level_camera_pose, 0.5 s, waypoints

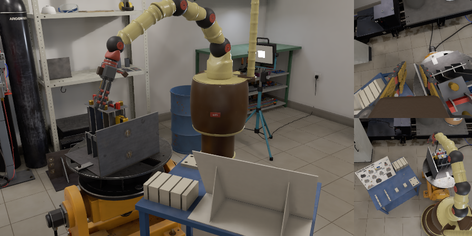R -364 450 1436, -30 91 -30, -46 14 88, 40. Base. Camera 1439, 0 34 94, 100 1 0
R409612609470591470454514588040 B500500500

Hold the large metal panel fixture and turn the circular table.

done
